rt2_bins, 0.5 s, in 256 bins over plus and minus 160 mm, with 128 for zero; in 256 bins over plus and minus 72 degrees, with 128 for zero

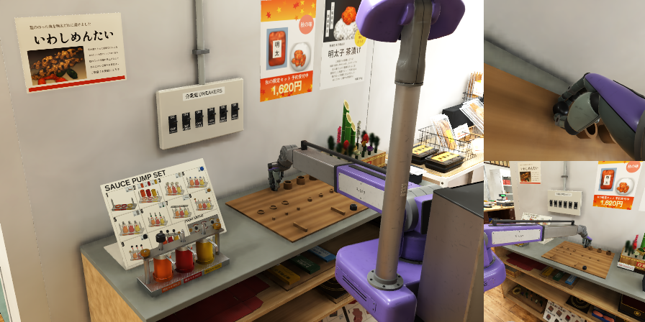R 945 -2 25, 0 0 -100, 100 0 0, 22, tips 15 28 122, 23 64 123, 6 65 122, -8 29 71, -16 31 62. Base. Camera -859 899 925, 86 -35 -36, -38 -92 0

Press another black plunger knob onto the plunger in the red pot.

0 111 148 158 128 128 133 236 128 130 127 128 127 127 128 126 128 128 128 124 127 128 126 128 128 128
